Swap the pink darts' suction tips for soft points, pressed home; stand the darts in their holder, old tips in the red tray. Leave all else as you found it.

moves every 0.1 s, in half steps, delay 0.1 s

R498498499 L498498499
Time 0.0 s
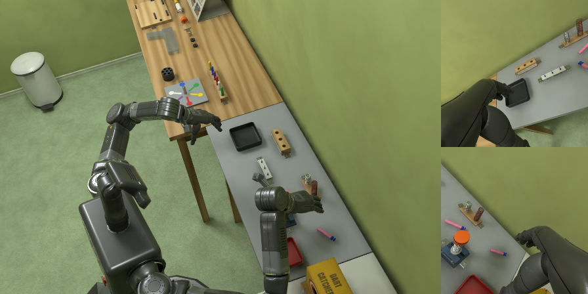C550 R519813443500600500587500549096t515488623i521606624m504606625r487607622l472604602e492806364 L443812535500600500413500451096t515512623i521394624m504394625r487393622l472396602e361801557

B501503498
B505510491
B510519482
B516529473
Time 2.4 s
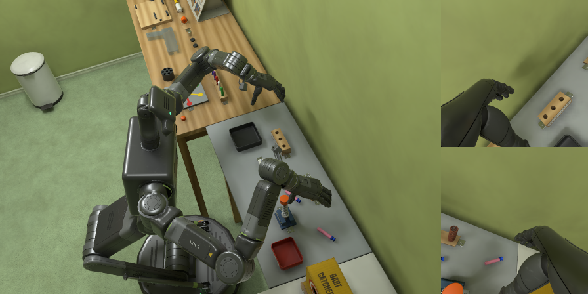C550 R529813456500600500600500503096t515488623i521606624m504606625r487607622l472604602e468806398 L504812572500600500400500497096t515512623i521394624m504394625r487393622l472396602e441801631

hold
hold
hold
Rm500499500
Ri498500500m500485500r500492501l500499501
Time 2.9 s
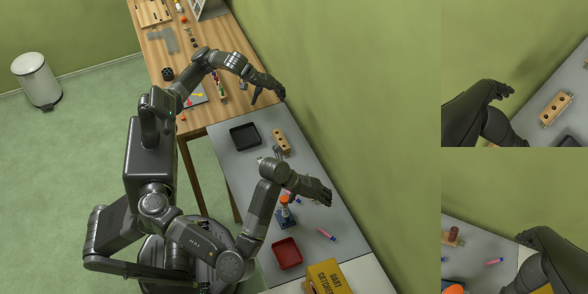C550 R529813456500600500600500503096t515488623i521606624m504606625r487607622l472604602e468806399 L504813573500600500400500497096t515512623i521394624m504394625r487393622l472396602e441801631

Ri496500500m500453485r500462496l502480507
Ri495500500m501444465r502437471l505448498
Rm502457453r502445450l507437472
Ri498500500m502481463r502472451l505457452
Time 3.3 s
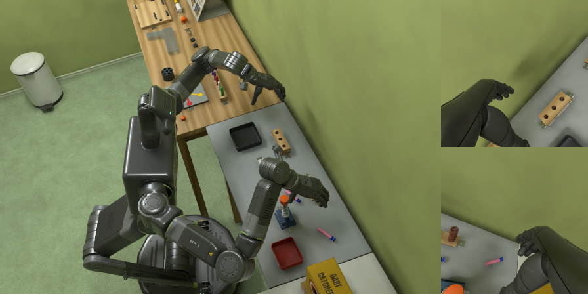C550 R529813456500600500600500503081t515488623i518606624m504562612r487568617l474582609e468806399 L504813573500600500400500497096t515512623i521394624m504394625r487393622l472396602e441801631

Rr501495471l503484462
Rl500501482
Rl500501495
Rr500500499l500501497
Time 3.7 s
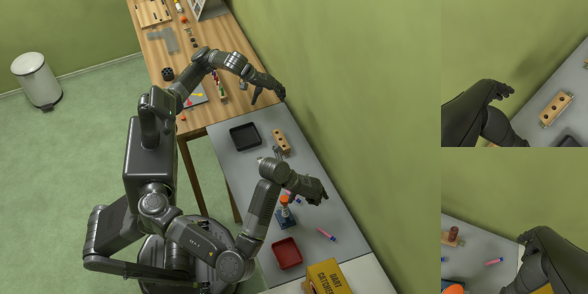C550 R529813456500600500600500503072t515488623i516605624m506544575r490540568l479538563e468806399 L504813573500600500400500497096t515512623i521394624m504394625r487393622l472396602e441801631

Rr500500499 Li501500500r500508501l500501501
R498498500 Li502500500m501500500r500538496l502520507
Lm502500500r502563471l505552499
Li502500500r502555450l507563472
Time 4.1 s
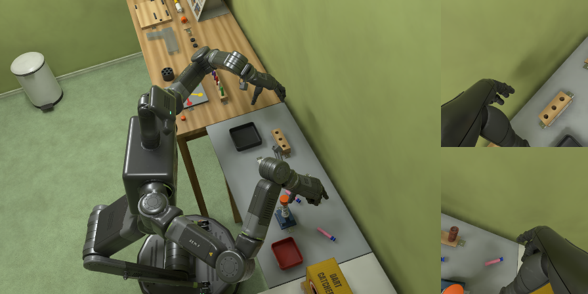C550 R529813456500600500600500503072t515488623i516605624m506543575r490540566l478539560e468806399 L504813573500600500400500497096t515512623i522395624m504394625r487417621l473407607e441801631

Lr502529451l505543453
Lr501506472l502516460
Ll500500483
Lr501499497l501500497
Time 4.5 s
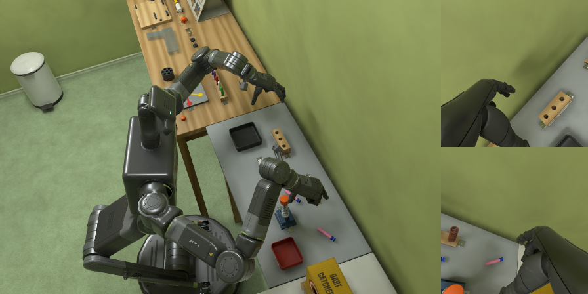C550 R529813456500600500600500503072t515488623i516605624m506543575r490540566l478539560e468806399 L504813573500600500400500497096t515512623i524395624m506394625r490460569l478462564e441801631

R486504505500496500500t500505501i499495501 Lt500495501i500509501m500506500r500499498l501499497
R463514516498488498500t500511501i499489501 Lt500489501i500514501m500511500
R438524531494480498500t500511501i500489501 Lt500489501i500514500m500512500r500500499
R422528548492472498500t500513500i500488500 Lt500487500i500511500m500512500
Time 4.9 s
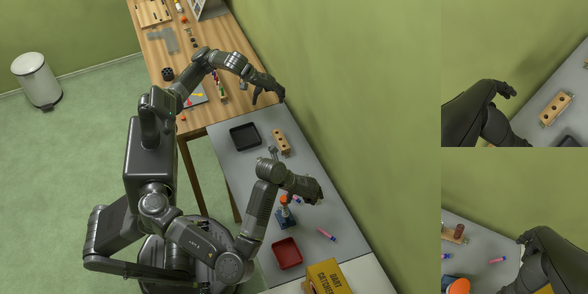C550 R525815458501600499600500508060t515495624i515597625m506543575r490540566l478539560e467807398 L504813573500600500400500497086t515505624i524406626m506402625r490460566l479461560e441801631

R423528566492466498500t500512500i500487500 Lt500488500i500512500m500512500
R434524585490462498500t500513500i500487500 Lt500487500i500513500m500512500
R461516598490458496500t500514500i500487500 Lt500487500i500512500m500512500
R491510608488454495500t500512500i500488500 Lt500488500i500512500m500512500
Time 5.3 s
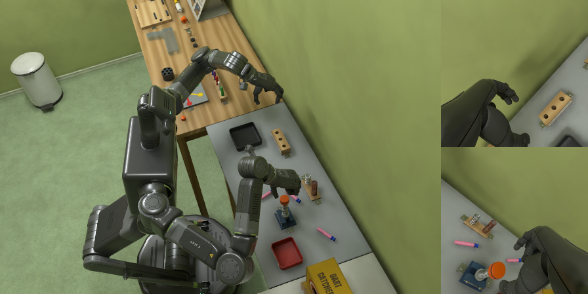C550 R512820471504600493595499530038t515510624i515582625m506543575r490540566l478539560e468809398 L504812573500600500400500497057t515490624i524421625m506416625r490460566l479461560e441801631

R517510607488452495500t500510500i500488500 Lt500490500i500510500m500512500
R531518602488454495500t500509500i500495500 Lt500491500i500505500m500511500
R530542580492462496500t500507500i500495500 Lt500493500i500503500m500505500
R520574549496476498500t500500499m500500499l501500499e509546526 Lt500497500m500503500
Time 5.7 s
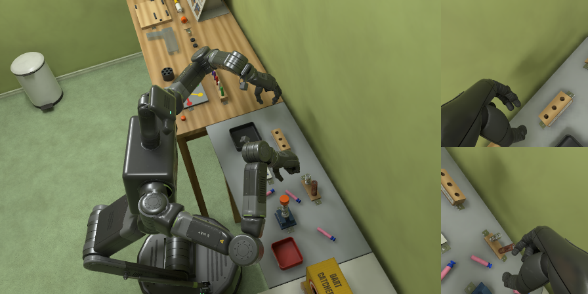C550 R515824492509599487581500558019t515523624i515571625m506543575r490540566l478539560e476809412 L504813573500600500400500497032t515478624i524431625m506430625r490460566l479461560e441801631

R509600518t501504499i501491499m500500497r500500497l501500497e492564502 Lt499500500
R502610502t500499500i499500500m500501500r501500500l500500499 Lt500497499i500503499m500504499r500500499l500500499
R498600496t500504500i500497499m500501500r500500499 Lt500498500i500501500m500501500r499500500
R496584498t499499501i499502501m500500502r500500502l500500501 Lt501496500i500502500m500501500r500500499
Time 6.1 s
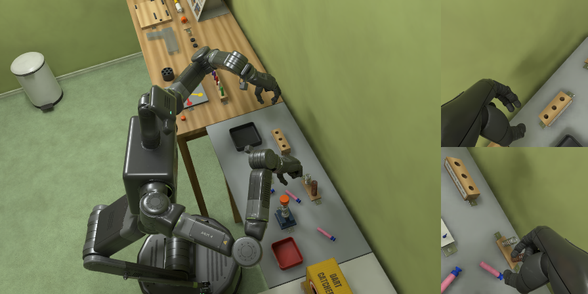C550 R517842496511599486577500564015t515525624i515566625m506544573r490540565l479539559e476819415 L504812573500600500400500497026t515475624i524434625m506433625r490460566l479461560e441801631

R498566498t500501500i500498500m500500501 Lt501494499i499502500m500502499r500500497l500500498
R498554498t500505499i501495499m500500498r500500499l501500499 Lt500501500i500499500m501499500r500500501l500500501
R498540498500498500500t500501500i500501500m499500500r499500500l501500500 Lt500502500r500500501l500500501
Rm500500501r500500501 Lm500498501
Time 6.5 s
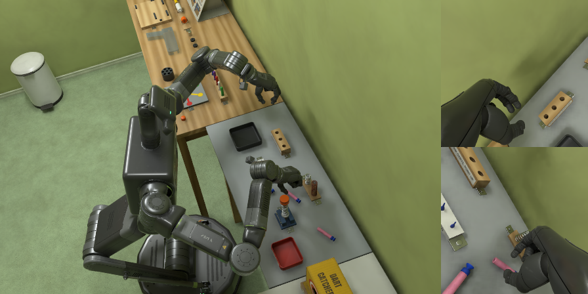C550 R517856496511599487577500564011t515528624i516564625m506544573r490540565l479539559e473826413 L504813573500600500400500497022t515471624i523434625m506434625r490460565l479461559e441801631

Rr500500501l500500501
R498498498
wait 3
R498496498 L498496498
L496496496
hold
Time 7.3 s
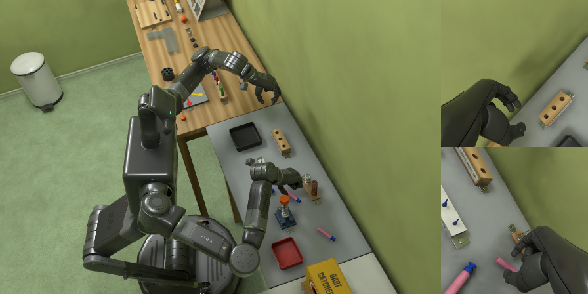C550 R517857496511599487577500564014t515526624i515567625m506544575r490540566l479539560e472827412 L504812573500600500400500497026t515474624i524433625m506432625r490460566l478461560e441801631

R498496498
L498496498
hold
R498500498
L496490498e504504496
R498502498e490496502 L496480498e508506490
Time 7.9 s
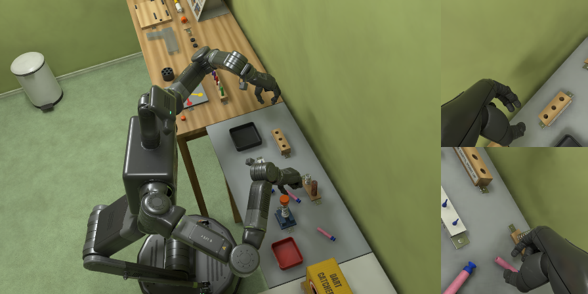C550 R517857496511599487577500564014t515526624i515567625m506544575r490540566l479539560e472827412 L504812573500600500400500497026t515474624i524433625m506432625r490460566l478461560e442801631

Re486488503 L496468498e511500487
Re482482503 L496464498e507494486
Re480474501 L498460498e505486486
R498498498e480472503 L498460498e505484484
